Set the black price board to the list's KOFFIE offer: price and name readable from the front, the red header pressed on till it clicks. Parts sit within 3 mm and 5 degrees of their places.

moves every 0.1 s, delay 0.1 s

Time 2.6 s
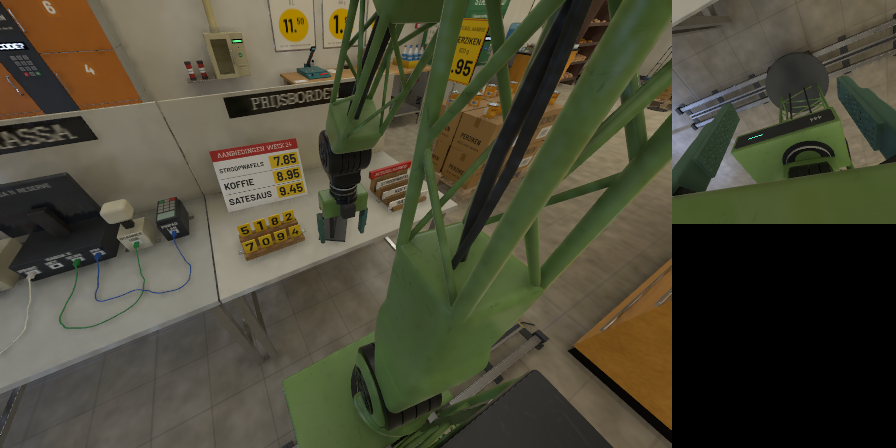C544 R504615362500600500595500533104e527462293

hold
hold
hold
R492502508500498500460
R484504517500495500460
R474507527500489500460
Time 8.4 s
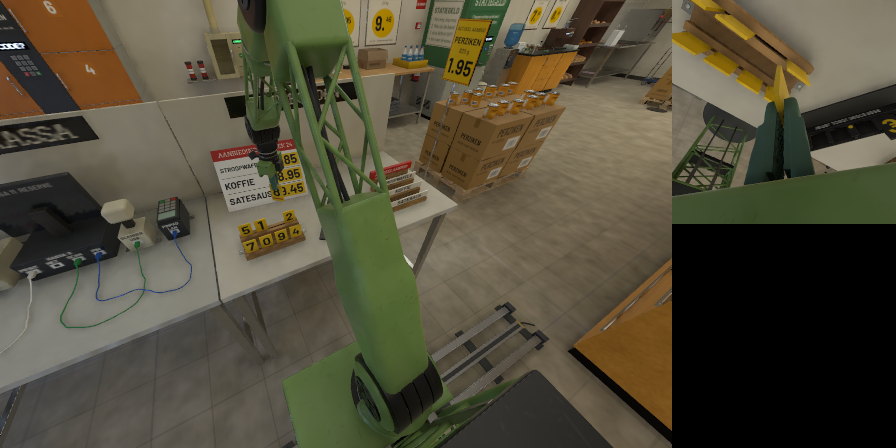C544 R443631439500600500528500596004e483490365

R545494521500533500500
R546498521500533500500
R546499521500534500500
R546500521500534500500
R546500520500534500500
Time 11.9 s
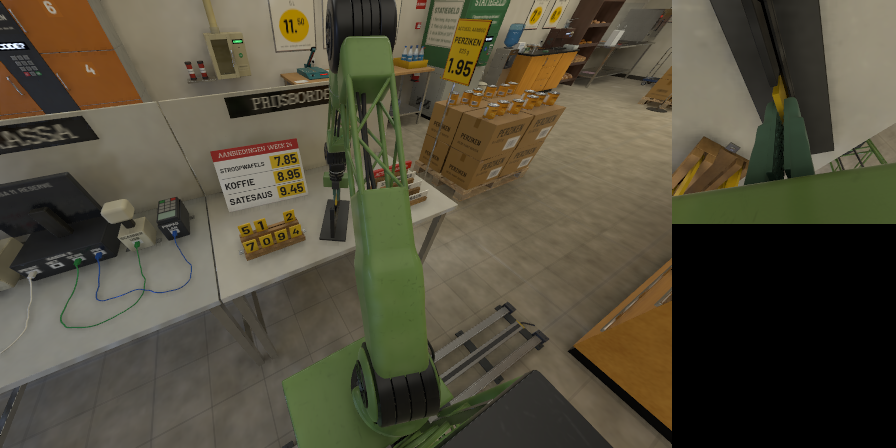C544 R501668466500600500599500489004e511510400

R499501500500500500518
hold
hold
hold
hold
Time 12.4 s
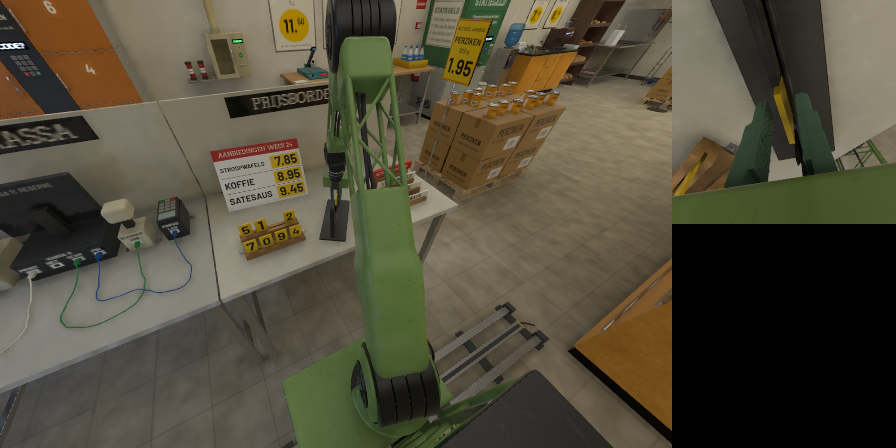C544 R500668466500600500599500489024e511510400

hold
R500489500
R500476500
R500461499500496500500
R498453498499490500500
R490453492500479500500
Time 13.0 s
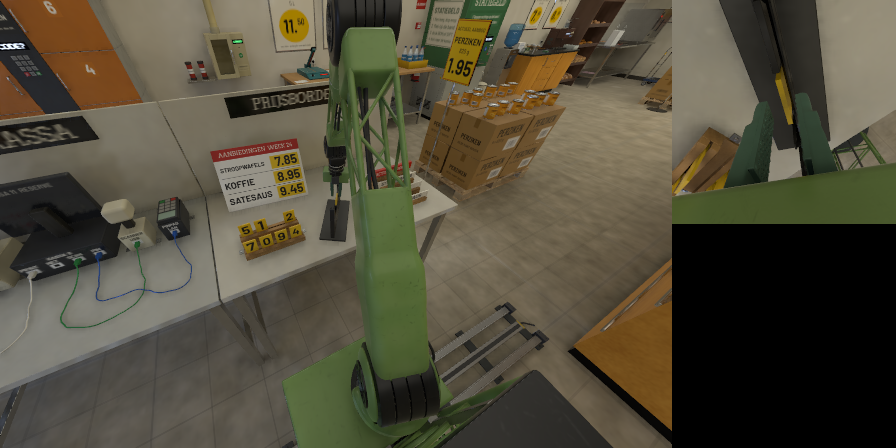C544 R500659466500600500600500491024e512505395

R481461484500470500500
R472475477500467500500
R466487472499466500500
R462495469499466500500
R461499468500466500500
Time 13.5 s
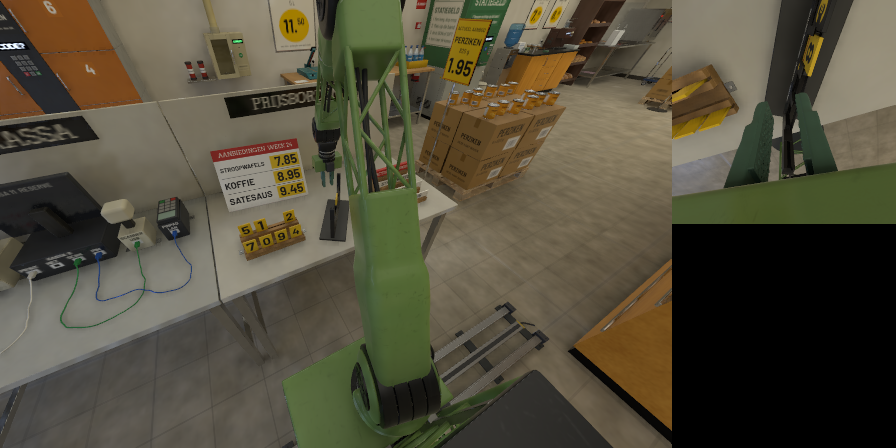C544 R489641456500600500591500542024e507493379

R462500468500466500500
R462500468500466500500
R462501469499466500500
R462502468499466500500
R462503469500467501500
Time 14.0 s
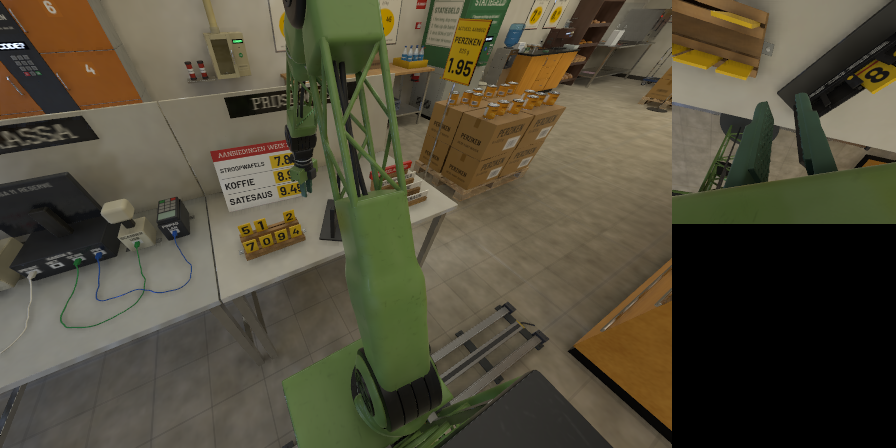C544 R466641437501600500542500591024e494489368

R462506468500467501500
R463510469500466500500
R464516471499466500500
R470525475499467500500
R477532481500470500500
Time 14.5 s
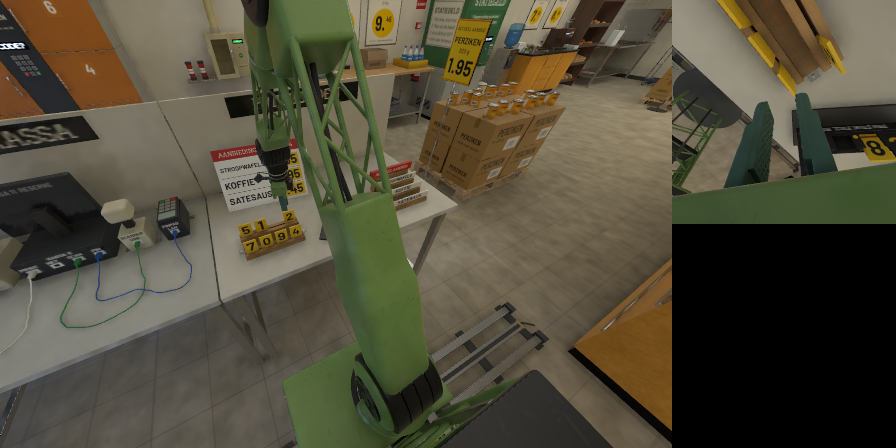C544 R447647421500600500480500598024e480491364

R487532489500480501500
R495525496500490501500
R500514500500496500500
hold
R500500500
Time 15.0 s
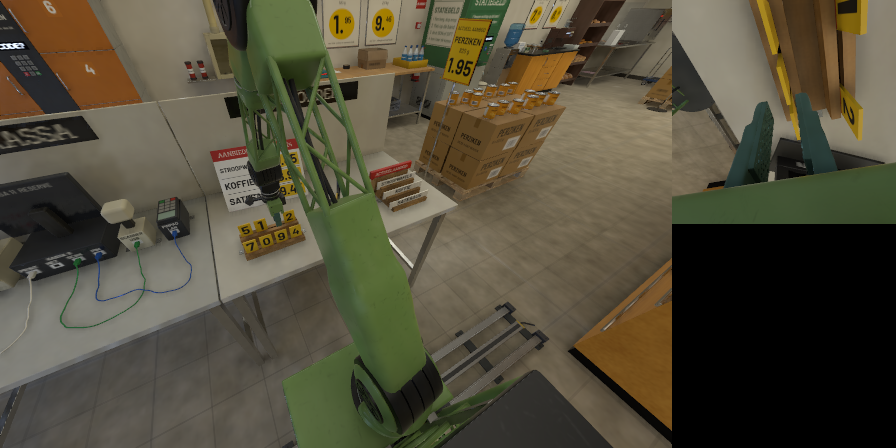C544 R442659417500600500455500589024e474496368

hold
hold
R500507500
R500515500
R500523500
